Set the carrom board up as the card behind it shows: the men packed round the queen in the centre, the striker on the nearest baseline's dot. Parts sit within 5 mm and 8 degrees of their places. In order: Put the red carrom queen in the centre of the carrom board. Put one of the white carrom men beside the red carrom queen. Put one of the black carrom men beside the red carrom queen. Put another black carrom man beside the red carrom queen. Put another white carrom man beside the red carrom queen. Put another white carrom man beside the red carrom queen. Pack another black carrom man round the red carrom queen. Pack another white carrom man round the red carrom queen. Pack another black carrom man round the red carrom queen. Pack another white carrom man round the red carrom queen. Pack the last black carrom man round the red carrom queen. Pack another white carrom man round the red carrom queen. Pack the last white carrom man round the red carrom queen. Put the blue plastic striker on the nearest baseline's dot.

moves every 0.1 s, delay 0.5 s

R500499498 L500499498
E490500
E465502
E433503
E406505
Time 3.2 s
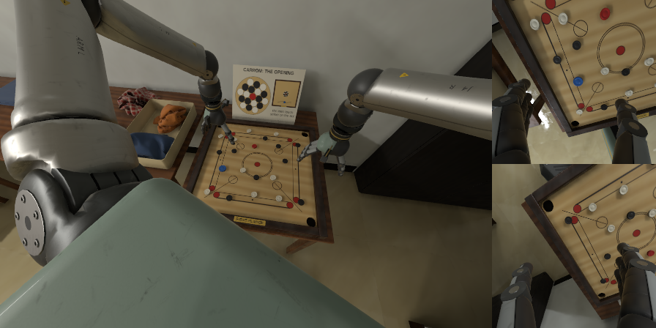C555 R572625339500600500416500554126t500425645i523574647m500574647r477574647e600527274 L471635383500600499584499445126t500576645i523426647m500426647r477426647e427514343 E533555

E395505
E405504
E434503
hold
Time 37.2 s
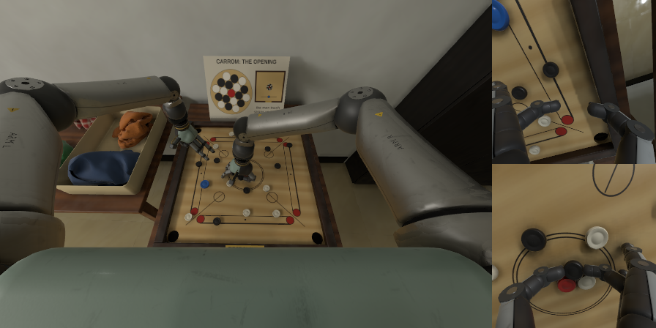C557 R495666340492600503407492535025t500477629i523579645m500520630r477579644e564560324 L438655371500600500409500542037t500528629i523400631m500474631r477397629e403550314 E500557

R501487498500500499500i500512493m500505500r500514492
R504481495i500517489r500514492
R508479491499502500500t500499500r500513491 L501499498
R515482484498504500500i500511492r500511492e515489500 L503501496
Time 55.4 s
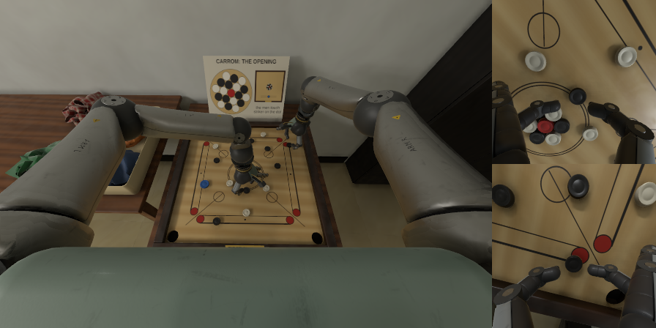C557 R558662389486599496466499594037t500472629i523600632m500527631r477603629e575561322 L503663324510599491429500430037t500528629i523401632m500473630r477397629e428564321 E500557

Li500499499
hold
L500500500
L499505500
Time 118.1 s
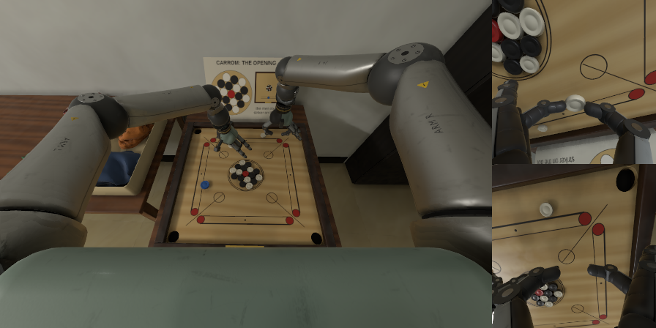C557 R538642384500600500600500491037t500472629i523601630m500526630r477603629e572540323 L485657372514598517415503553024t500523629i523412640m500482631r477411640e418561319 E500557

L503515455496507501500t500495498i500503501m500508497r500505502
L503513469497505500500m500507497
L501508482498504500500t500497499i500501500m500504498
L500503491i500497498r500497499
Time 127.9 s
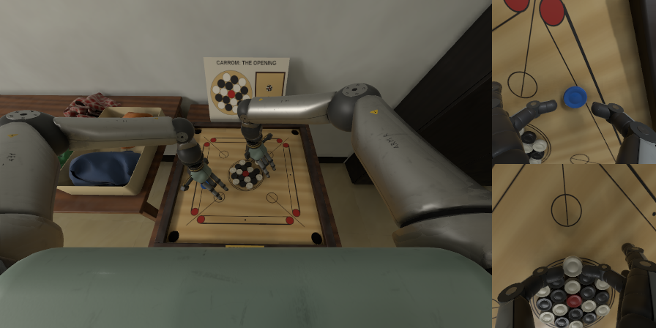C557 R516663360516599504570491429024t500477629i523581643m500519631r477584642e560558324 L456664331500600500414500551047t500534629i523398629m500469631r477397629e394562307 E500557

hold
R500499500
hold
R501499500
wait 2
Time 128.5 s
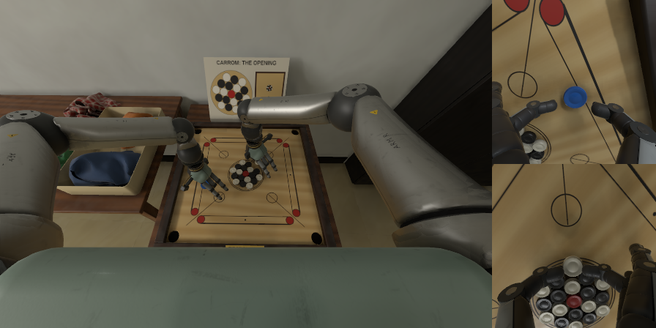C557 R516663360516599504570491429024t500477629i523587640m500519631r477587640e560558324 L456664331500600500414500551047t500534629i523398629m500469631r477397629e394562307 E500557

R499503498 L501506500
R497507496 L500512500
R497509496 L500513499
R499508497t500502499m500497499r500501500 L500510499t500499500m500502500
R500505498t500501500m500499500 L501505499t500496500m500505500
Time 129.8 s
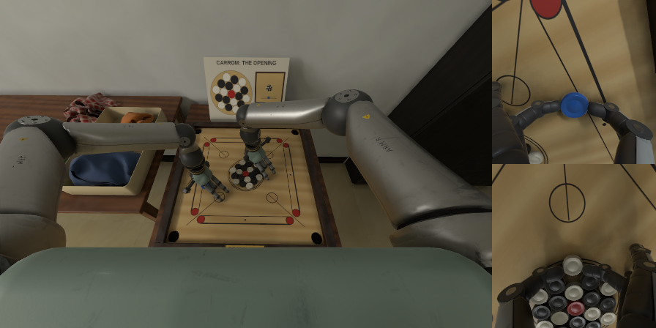C557 R515668359516599504570491429026t500476629i523587640m500520631r477587640e558561323 L456670331500600500414500551036t500527630i523398629m500474631r477397629e395566307 E500557

R510503508503500503500t500507500m500495500 L501486499t500494498i500507506r500506505
R507502504m500495500r500501499 L503481498i500504503r500507505
R503500501m500495500 L505478496i500501501r500507504e503483505
R500499499 L510480491r500507504e507480508
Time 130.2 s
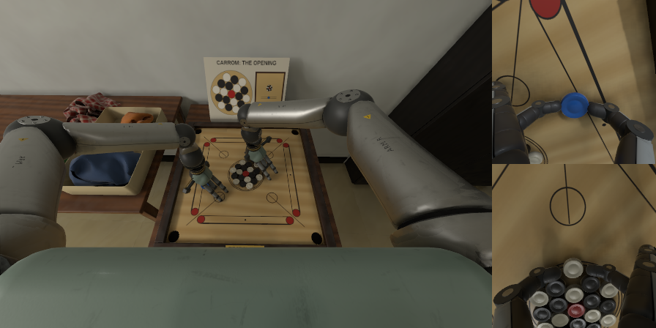C557 R517668361515599504570492429033t500473629i523599633m500524631r477600631e560561324 L456670331500600500414500551035t500528629i523402633m500475630r477402632e395565307 E500557

R499499497t500502500m500497500 L515485487499500500500i500501501r500507504e509487508
R496499494t500501500m500500501 L520492483r500507504e512494509
R493499492t500501499m500497499r500499501 L523497481499500499500r500507504e517493511
R494499492t500501500m500499500r500501500 L524499479r500507503e518495511
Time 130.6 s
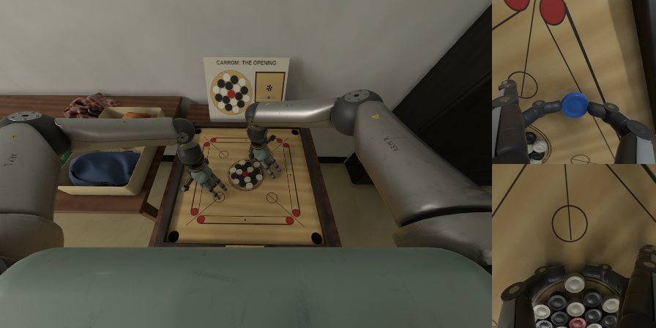C557 R520669364513599507570496429020t500480629i523599632m500518630r477603629e563561323 L457662330500600500414500551035t500528629i523410639m500476630r477410639e394561308 E500557

R496499495 L523499479500500499500e517501509
R498499497t500502499i500503498m500497498r500498501 L524500479499500499500e516506508
R500498499t500504498i500499500m500493497r500495504 L525500478499500499500e519505509
R503492501t500505498i500495504m500493497r500493506 L524499480500500499500
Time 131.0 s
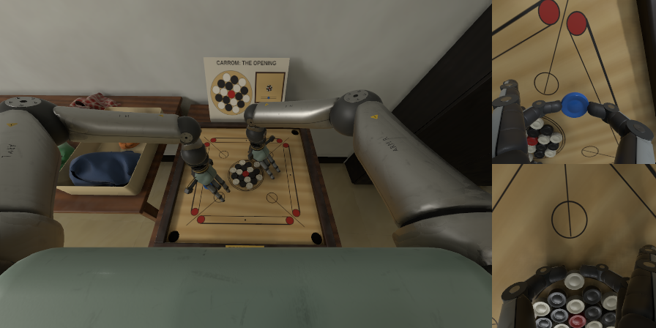C557 R518669362513599507570496429017t500481629i523599632m500516631r477602629e562561323 L465658323501600499414501551033t500528629i523411640m500477630r477418643e399556312 E500557

R505485502i500494505m500496498r500497503 L524499480500500499500
R507479500500500501500t500497501i500498502m500504501r500501499 L525499479499500499500e522504508
R510479496499500501500t500487503i500504497m500516504r500504497 L524499479499500499500e526493510
R516481492499500502500t500480504m500523505 L524500479e528496509
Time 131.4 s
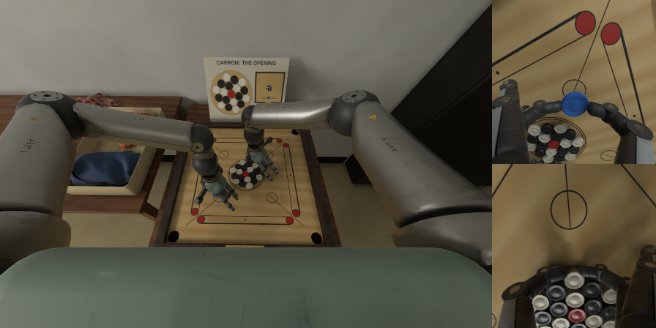C557 R516669361513599507570496429011t500483628i523599632m500512629r477598633e562561323 L475658314502600498414503551033t500528629i523411640m500477630r477423645e407557316 E500557

R523484488498500503500t500483503i500504496m500520503 L523501479500500499500e526503506
R531479485498501504500i500504496m500512501r500504496 L525506478
R535474481498501504500r500504496e546478491 L524510479499500499500
R537469481497500504500t500498499i500502498e545469487 L520510482
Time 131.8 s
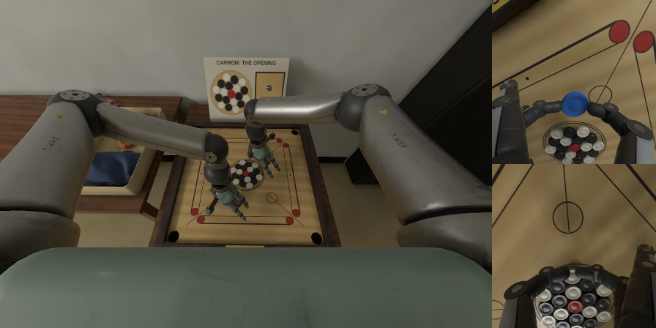C557 R519661361512599507570496429014t500482628i523596635m500513629r477594636e567556324 L486658306504600497414505551033t500528629i523411640m500477630r477423645e418557320 E500557

R536468481497500504500i500505496r500505495 L515508486500500499500
R532471483497500504500e540479481 L510505490
R525476486498500503500e527479484 L506502494
R516483491498500502500e516483489 L502501497
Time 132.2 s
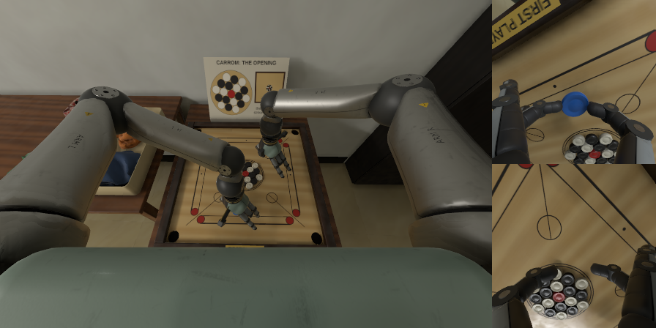C557 R531652355507600504570498428048t500466631i523598633m500532632r477597634e585549321 L496661296505600496414506550033t500528629i523411640m500477630r477423645e430561322 E500557

R509489495i500502498
R504496497
hold
Ri500502498
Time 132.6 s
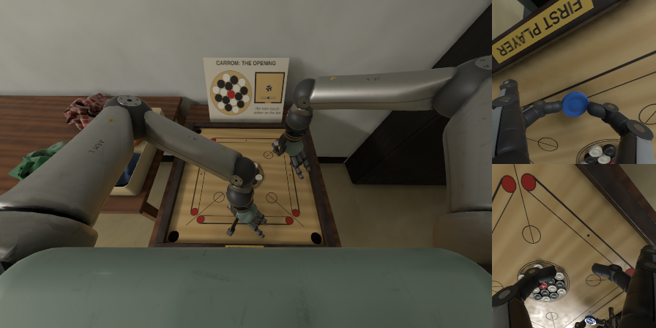C557 R545640348501600501570500429050t500466630i523601631m500533632r477598633e602538313 L501663292505600496414506550033t500528629i523411640m500477630r477423645e436564323 E500557

hold
Ri500503497
hold
hold
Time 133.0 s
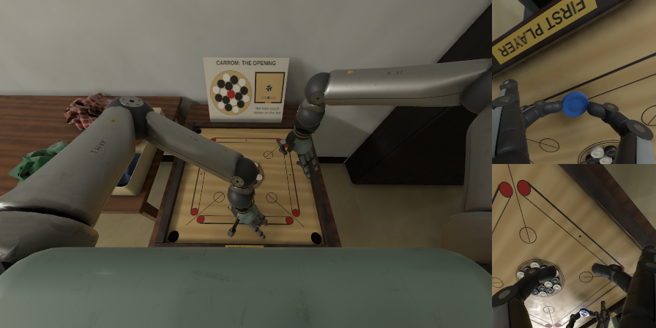C557 R548637347500600500570500429050t500466630i523601631m500533632r477598633e605536311 L502664292506600496414507550033t500528629i523411640m500477630r477423645e436564322 E500557

hold
hold
R498499499 L499499499
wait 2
Lt500493497m500507499
hold
L499500499
L499504499
L499509498
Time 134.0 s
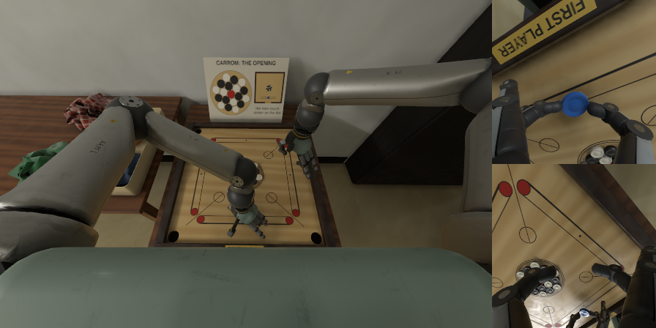C557 R548637347500600500570500429050t500466630i523601631m500533632r477598633e605536311 L501664292506600496414507550033t500528629i523411640m500477630r477423645e436564323 E500557

L499510498
L499508499t500496498m500507498
L499505500t500499499m500502499
L499503499t500501500m500499500
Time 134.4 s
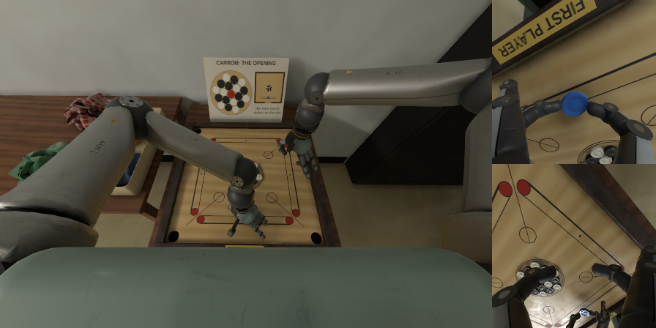C557 R548637347500600500570500429050t500466630i523601631m500533632r477598633e605536311 L501664292506600496414507550033t500527629i523411640m500476631r477423645e436565322 E500557

hold
Lt500501500m500499500
Lt500502500m500499500
L499499499t500504500i500499499m500496500r500500501
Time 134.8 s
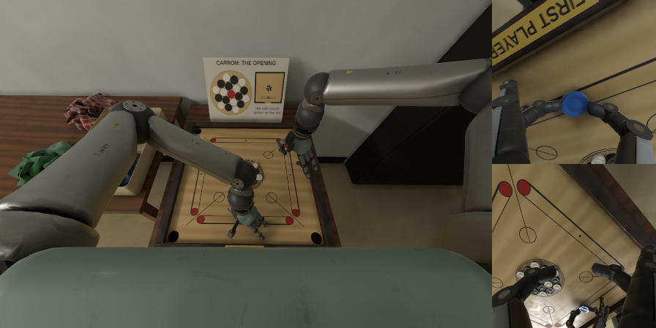C557 R548637347500600500570500429050t500466630i523601631m500533632r477598633e605536311 L501668292506600496414507550034t500527629i523411640m500476631r477422644e435567322 E500557

L500494499t500506500i500495496m500494500r500492496
L499488499t500501500i500493495m500499500r500490495
L498481500t500502500i500492494m500498500r500486491
L495478501t500503501i500493494m500497501r500486491
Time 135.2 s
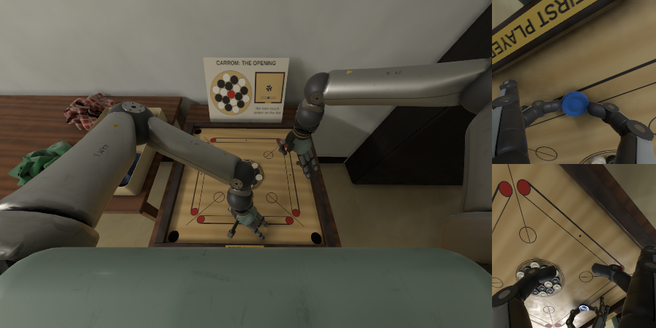C557 R548637347500600500570500429050t500466630i523601631m500533632r477598633e605536311 L501668292507600496414508550036t500528629i523411640m500474631r477421644e435568322 E500557

L490479502501500501500i500495496
L486479503501500502500i500496497r500492494e496471503
L481469505501500503500r500495496e493457503
L479459506502500503500i500496496e489448500
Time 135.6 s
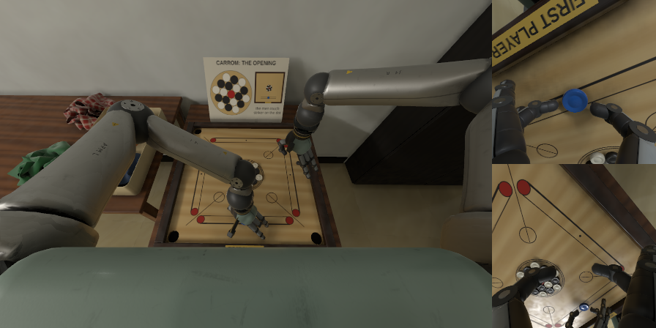C557 R548637347500600500570500429050t500466630i523601631m500533632r477598633e605536311 L501665292506600496414507550043t500532629i523406636m500471631r477413640e435565322 E500557

L481460505502500503500e490450497
L484467504e490461494
L489477502500500502500
L493486501
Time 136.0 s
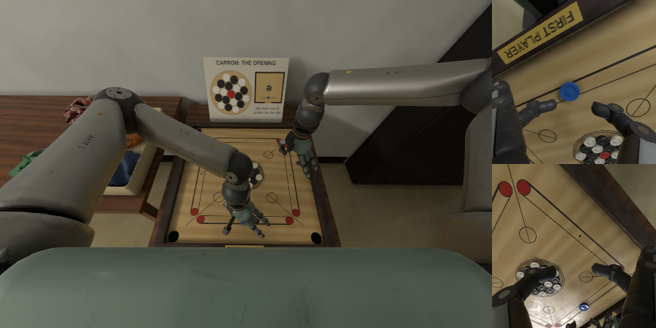C557 R548637347500600500570500429050t500466630i523601631m500533632r477598633e605536311 L496655294504600497414505551049t500534630i523401632m500468632r477400632e432552323 E500557

L496494500
L499498500
hold
hold
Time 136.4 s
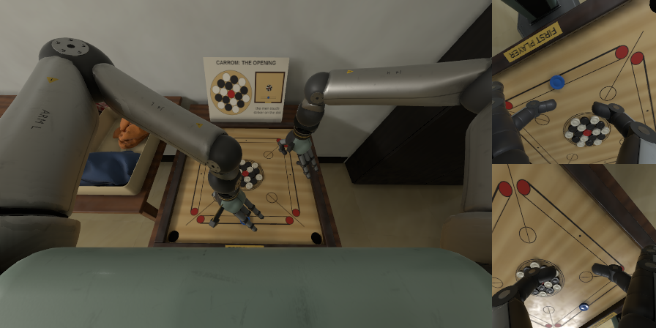C557 R548637347500600500570500429050t500466630i523601631m500533632r477598633e605536311 L489639296501600500414501551050t500535630i523398629m500468632r477398629e428534322 E500557

hold
hold
hold
hold
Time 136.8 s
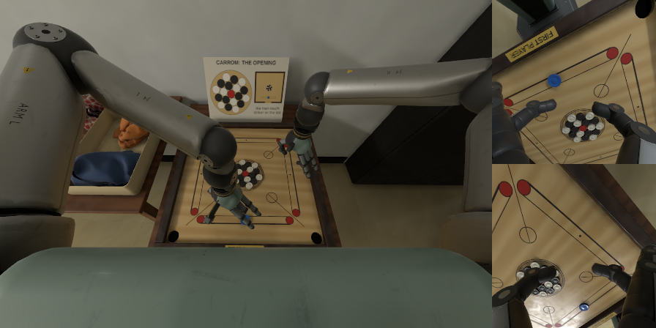C557 R548637347500600500570500429050t500466630i523601631m500533632r477598633e605536311 L487637297500600500414500551050t500535630i523398629m500468632r477398629e427533321 E500557

hold
hold
hold
hold
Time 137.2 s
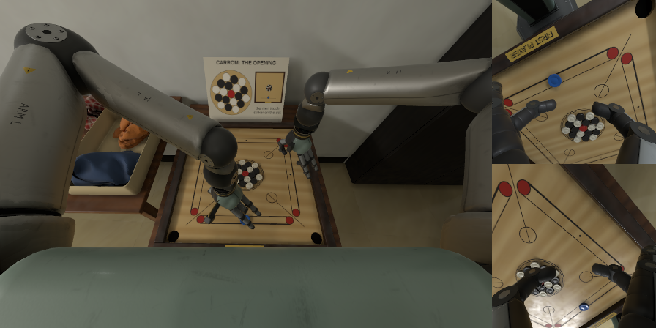C557 R548637347500600500570500429050t500466630i523601631m500533632r477598633e605536311 L487637297500600500414500551050t500535630i523398629m500468632r477398629e427533321 E500557

hold
hold
hold
hold
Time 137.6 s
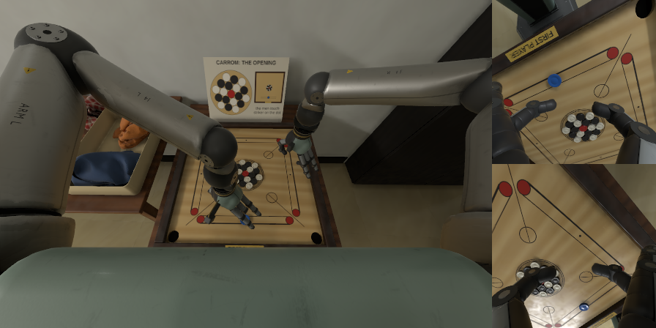C557 R548637347500600500570500429050t500466630i523601631m500533632r477598633e605536311 L487637297500600500414500551050t500535630i523398629m500468632r477398629e427533321 E500557

done
